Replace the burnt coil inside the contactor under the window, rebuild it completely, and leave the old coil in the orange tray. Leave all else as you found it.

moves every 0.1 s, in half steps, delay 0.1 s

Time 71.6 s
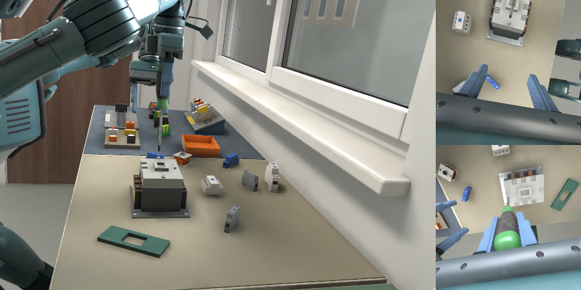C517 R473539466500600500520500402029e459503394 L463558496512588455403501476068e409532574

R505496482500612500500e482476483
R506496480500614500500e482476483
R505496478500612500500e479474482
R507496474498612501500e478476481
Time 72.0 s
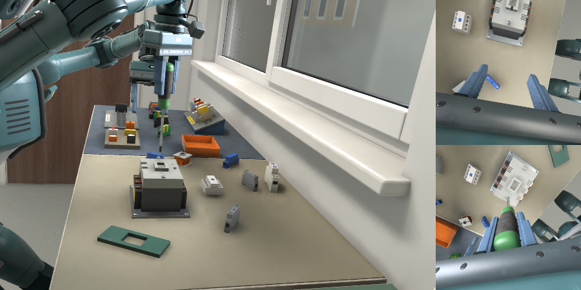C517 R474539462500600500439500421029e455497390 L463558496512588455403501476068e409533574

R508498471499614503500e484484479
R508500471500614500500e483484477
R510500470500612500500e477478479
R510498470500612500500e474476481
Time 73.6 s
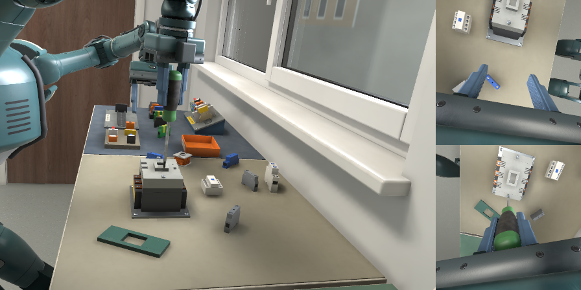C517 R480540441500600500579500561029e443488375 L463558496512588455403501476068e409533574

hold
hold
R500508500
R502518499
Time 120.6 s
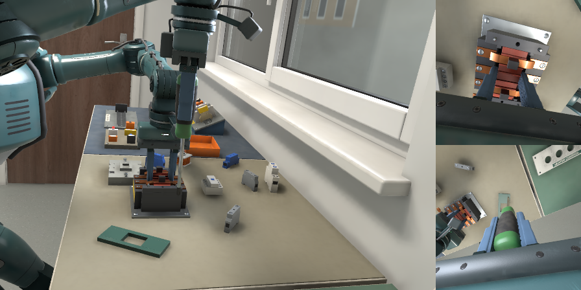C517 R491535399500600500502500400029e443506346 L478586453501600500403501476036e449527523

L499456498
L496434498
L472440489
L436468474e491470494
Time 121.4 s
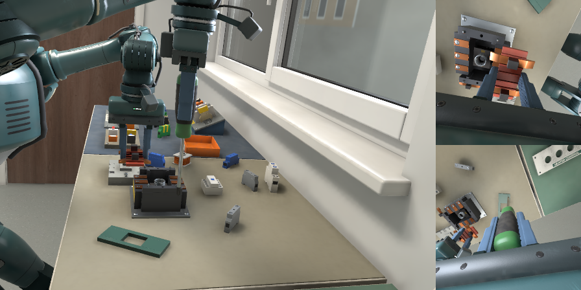C517 R491535399500600500502500400029e443506346 L461573446502600500403502476035e447518520

L452550481
L479578492
L496588498e515538493
L500580500e512534493
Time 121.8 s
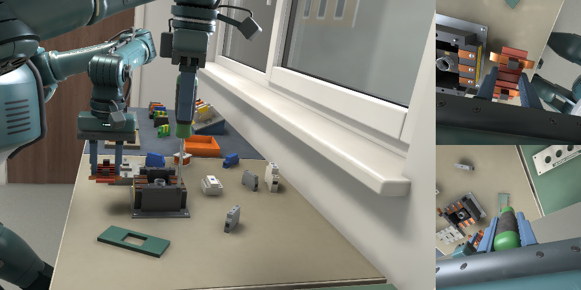C517 R491535399500600500502500400029e443506346 L450584441502600500403502476035e449521516

L500560500e508528495
L500538500e505520497
L500520500e502510496
hold
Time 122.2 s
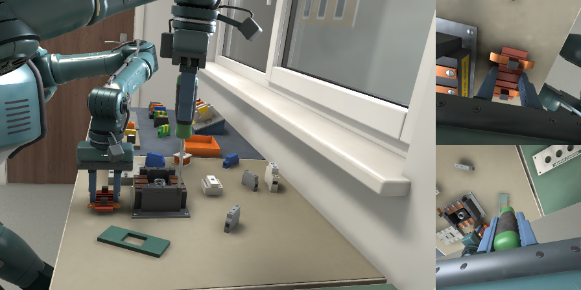C517 R491535399500600500502500400029e443506346 L450598441502600500403502476035e451527515

hold
L500500500
hold
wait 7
L500500500500500500510
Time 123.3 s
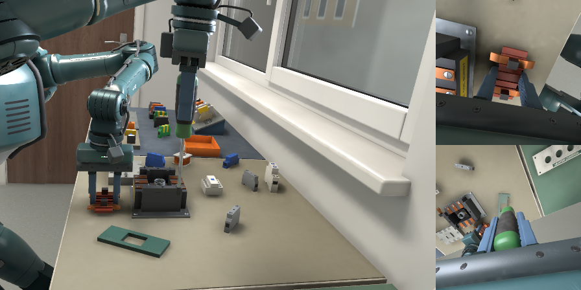C517 R491535399500600500502500400029e443506346 L450599441502600500403502476035e451527515

hold
hold
hold
L500492500
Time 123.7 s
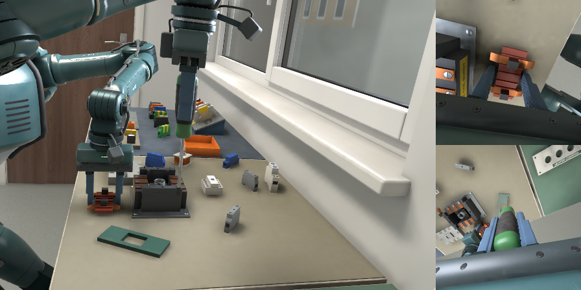C517 R491535399500600500502500400029e443506346 L450599441502600500403502476045e451527515

L500470500
L501446502
L501424502
L503412501500496500500
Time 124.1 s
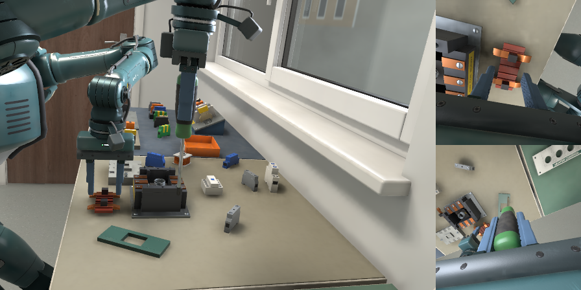C517 R491535399500600500502500400029e443506346 L450590441502600500403502476045e450525516

L507420503500488500500
L516442506500476500500e485466507
L525470510501460502500e488474507
L532490513500448500500
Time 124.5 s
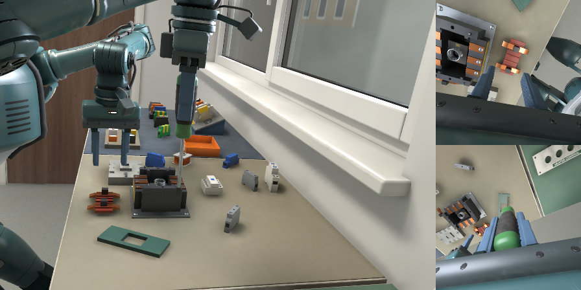C517 R491535399500600500502500400029e443506346 L453575442502600500407502463045e447517517

L535500514500444500500
L535502514500442500500
L535500514500442500500
L536500515500444500500
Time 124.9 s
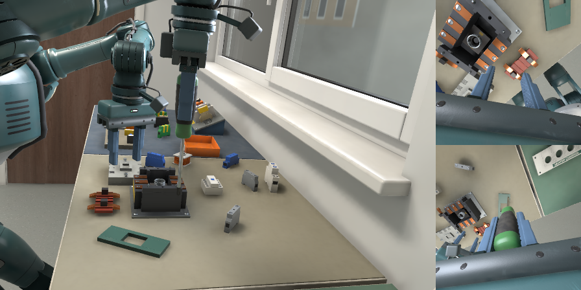C517 R491535399500600500502500400029e443506346 L460574445501600500431501427045e446515519

L536500515500444500500e494490506
L535500514499444498500e495490503
L535500514499444498500e495492503
L536502515500444500500e497494502
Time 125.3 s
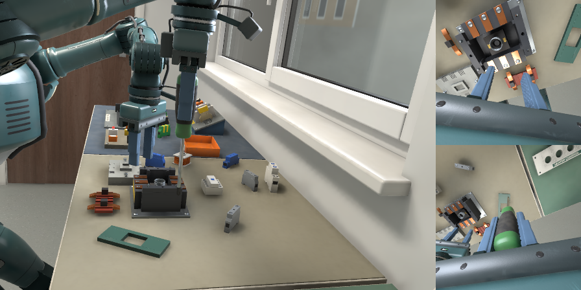C517 R491535399500600500502500400029e443506346 L468574449502600500469500405045e445513520

L535500514500444500500e497494499
L532504513500446500500
L529516512500452500500
L524530508500462500500
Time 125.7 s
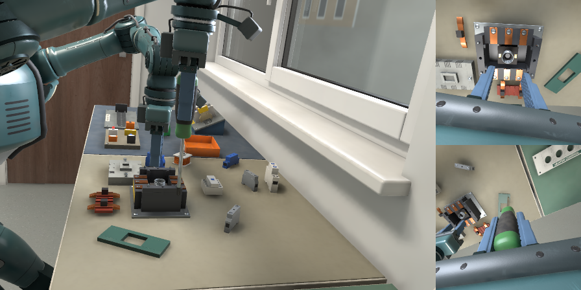C517 R491535399500600500502500400029e443506346 L476575452501600500510500401045e444512520

L512544504500480500500
L503544501
L498526501
hold
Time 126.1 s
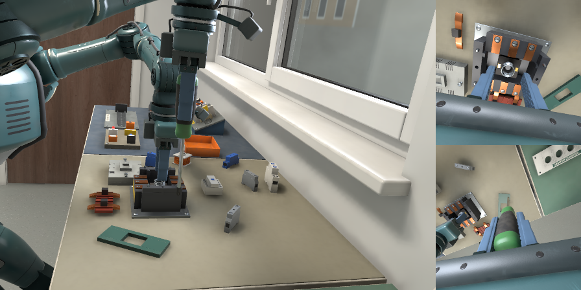C517 R491535399500600500502500400029e443506346 L478583453501600500524500403045e446516520

hold
L500512500500500500488
L500524500
L500528500e502504496
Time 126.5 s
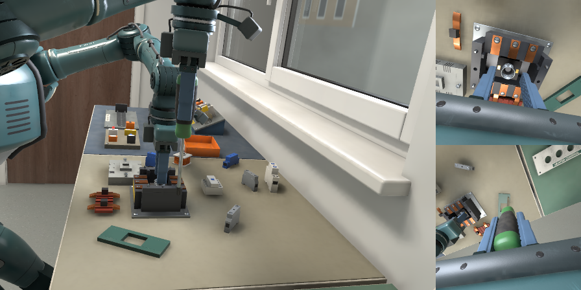C517 R491535399500600500502500400029e443506346 L478586453501600500524500403037e447517520

L500522500e502502496
L500512500
hold
hold
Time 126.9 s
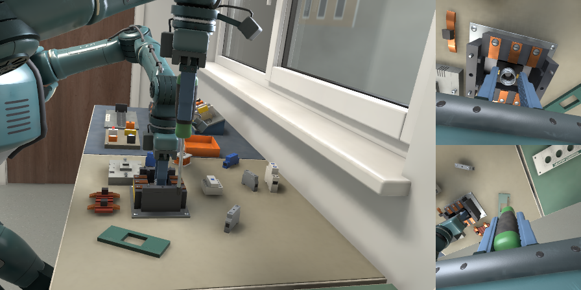C517 R491535400500600500502500400029e443506346 L478589453501600500523500403033e447518520

hold
L500500500500500500487
hold
hold
hold
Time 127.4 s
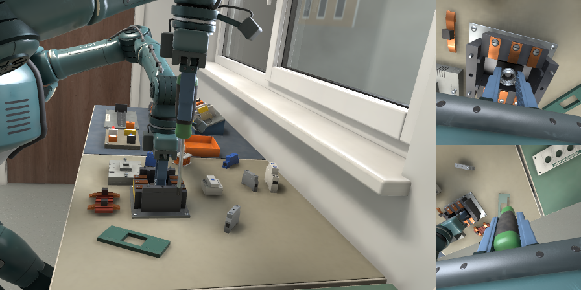C517 R491535399500600500502500400029e443506346 L478589453501600500523500403025e447518520

L500492500
L500476500500500500494
L501452502
L500426504
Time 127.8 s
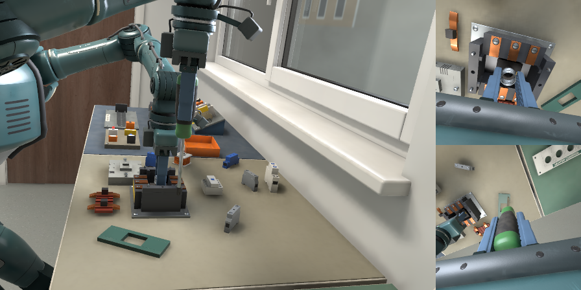C517 R491535399500600500502500400029e443506346 L478586453501600500523500403024e447517520

L503430527
L508460566e477482553
L512486594e472494575
L511496604e469504579
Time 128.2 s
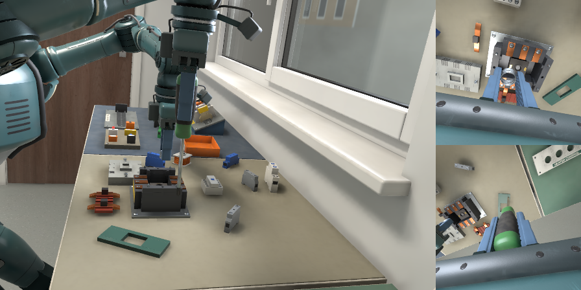C517 R491535399500600500502500400029e443506346 L479574463501600500523499403024e443512526

L511500604e467508575
L513500603e465510572
L513500603e465514567
L513502606e463514561
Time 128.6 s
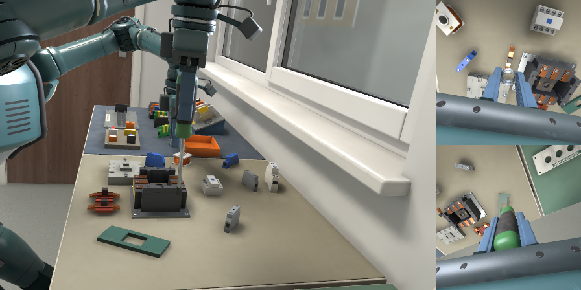C517 R491535400500600500502500400029e443506346 L482573486501600499523499403024e436514543

L511502604e462512555
L513500603
L514508597
L512524587
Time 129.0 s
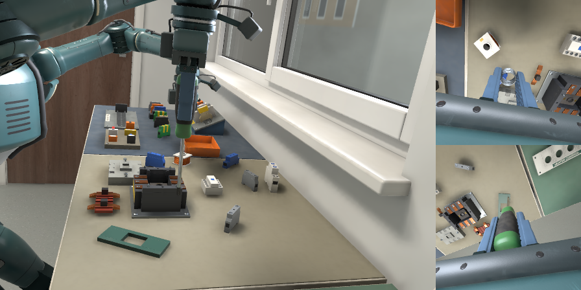C517 R491535399500600500502500400029e443506346 L485574509501600500523499403024e427517556

L508540561
L503550527
L500544504e500512504
L500522500
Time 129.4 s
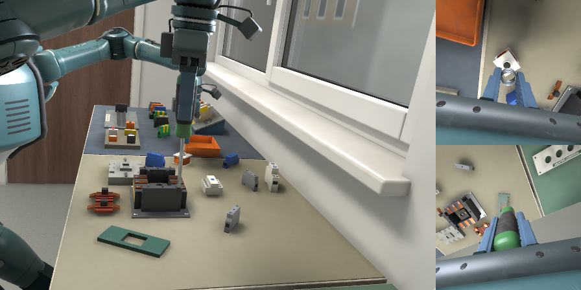C517 R491535399500600500502500400029e443506346 L486583520501600500523500403024e423523562

L499504498499500498500
hold
hold
L500512500
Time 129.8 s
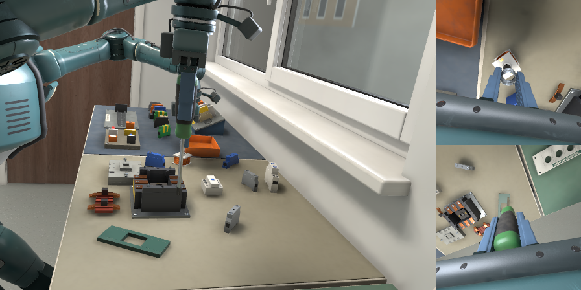C517 R491535400500600500502500400029e443506346 L486585520502600500523500403024e423523562

L498524501
L498524501
L500518500
L500512500
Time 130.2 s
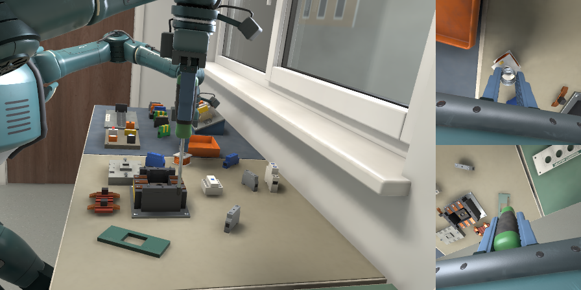C517 R491535400500600500502500400029e443506346 L486589520502600500523499403024e424525563

L500508500
L499506503
hold
L499502503
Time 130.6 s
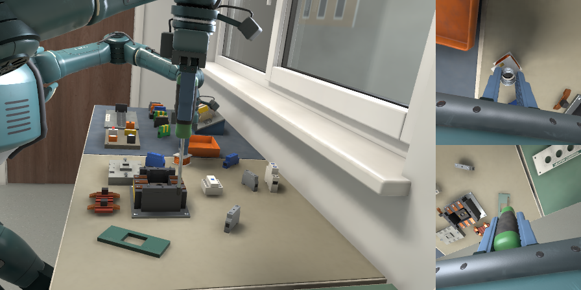C517 R491535399500600500502500400029e443506346 L486591521502600500523500403024e424526563

L500502500
L502504499
L502504499
L500504500
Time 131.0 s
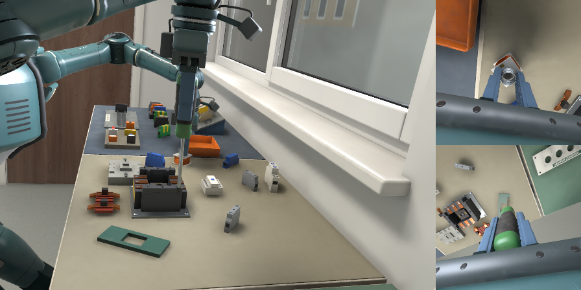C517 R491535399500600500502500400029e443506346 L486591521502600500523499403024e424526563

hold
hold
hold
L500498500500500500528
hold
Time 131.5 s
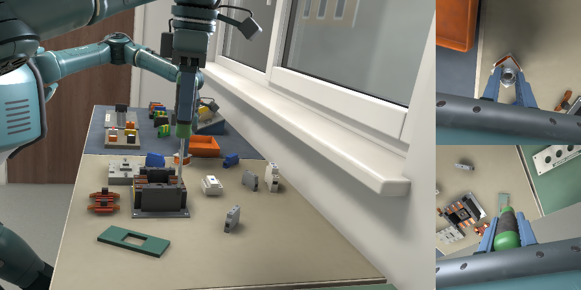C517 R491535399500600500502500400029e443506346 L486592521502600500523499403024e424527563

hold
hold
hold
hold
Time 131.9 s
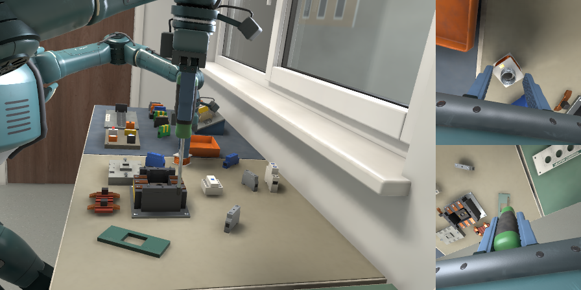C517 R491535399500600500502500400029e443506346 L486592521502600500523499403052e424526563

hold
L500498500
L500484500
L500458500
L498434494e495466492
L498418485
